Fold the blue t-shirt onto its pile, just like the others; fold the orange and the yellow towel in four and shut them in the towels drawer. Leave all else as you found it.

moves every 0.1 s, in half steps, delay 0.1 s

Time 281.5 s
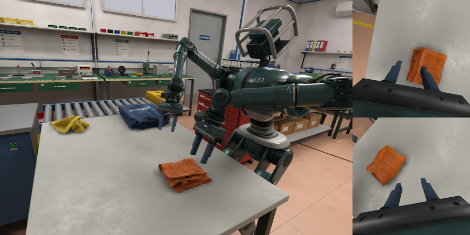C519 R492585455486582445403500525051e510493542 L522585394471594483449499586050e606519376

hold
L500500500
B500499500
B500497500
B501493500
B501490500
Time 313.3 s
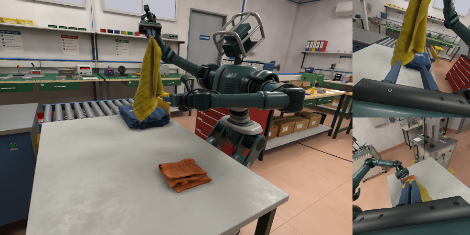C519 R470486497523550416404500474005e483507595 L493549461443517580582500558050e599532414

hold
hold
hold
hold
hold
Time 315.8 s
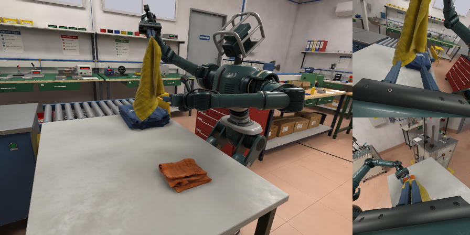C519 R470486497523550416404500474005e483507595 L493549461443517580582500558050e599532414

hold
hold
hold
hold
hold
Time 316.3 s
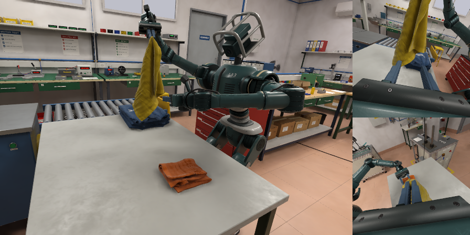C519 R470486497523550416404500474005e483507595 L493549461443517580582500558050e599532414

hold
hold
hold
hold
hold
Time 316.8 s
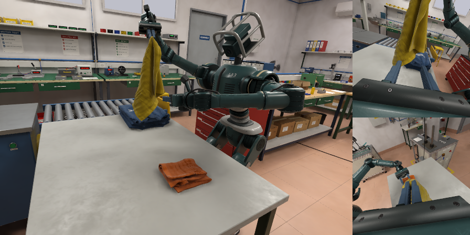C519 R470486497523550416404500474005e483507595 L493549461443517581582500558050e599532414

hold
hold
hold
hold
hold
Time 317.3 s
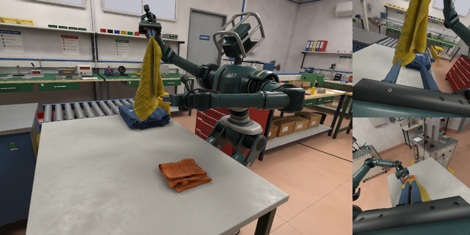C519 R470486497523550416404500474005e483507595 L493549461443517581582500558050e599532414

hold
hold
hold
hold
hold
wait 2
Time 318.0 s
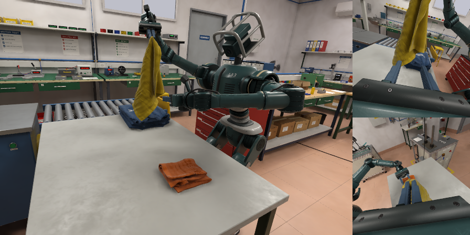C519 R470486497523550416404500474005e483507595 L493549461443517581582500558050e599532414

hold
L490500505502502502500
L479498511504506502495
R500500500 L467498520508512504500
L460496528510516507495
L460498532510518505500
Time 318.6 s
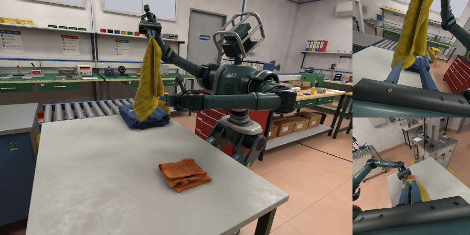C519 R470486497523550416404500474005e483507595 L489549463447514583584500554045e593534415

L464496534510516505500
R500500500500498500500 L468496538508514504500
L472498540506512504496
L476498543506508504500e463506520
L477500545506506502500e465504520
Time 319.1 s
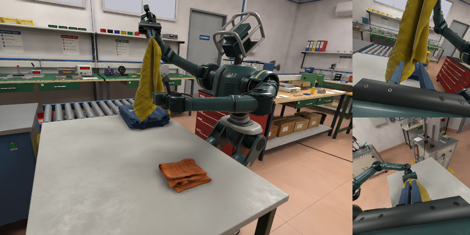C519 R470486497523550416404500473005e483507594 L479548474460504592592500540037e577539421

L479500545504506502500
L481500545504506502500
R500500500 L486500537
L492500530502502500497
L499500516502502500497
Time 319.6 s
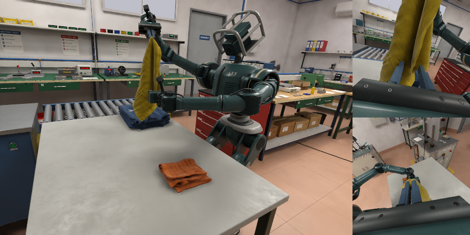C519 R470486497523550416404500473005e483506595 L474548485464500593593500536037e569541426

L500500504
hold
hold
L500500500
hold
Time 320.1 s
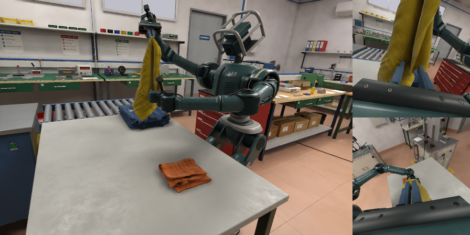C519 R470486497523550416404500473005e483506595 L474548487465500594594500535034e568541427

hold
hold
hold
hold
hold
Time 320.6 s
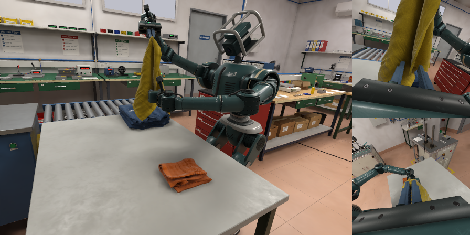C519 R470486497523550416404500473005e483506595 L474548487465500594594500535034e568541427

hold
hold
hold
hold
hold
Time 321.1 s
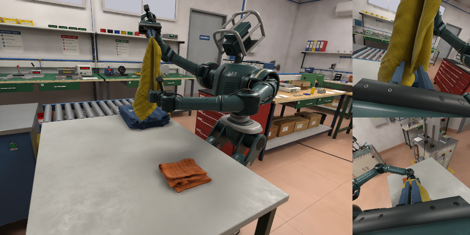C519 R470486497523550416404500473005e483506595 L474548487465500594594500535034e568541427

hold
hold
hold
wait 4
L500500500500500500466
hold
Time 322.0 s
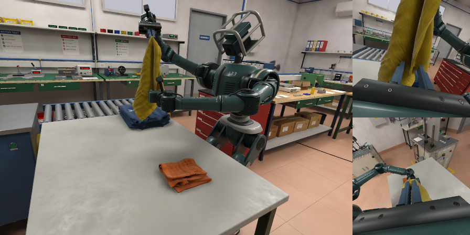C519 R470486497523550416404500473005e483506595 L474548487465500594594500535034e568541427

hold
hold
hold
hold
hold
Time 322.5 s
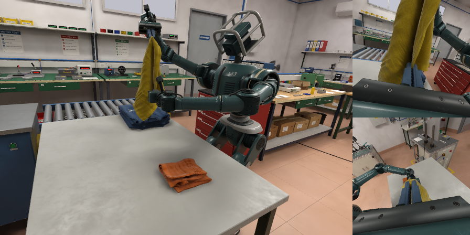C519 R470486497523550416404500473005e483506595 L474548487465500594594500535003e568541427

hold
hold
hold
hold
hold
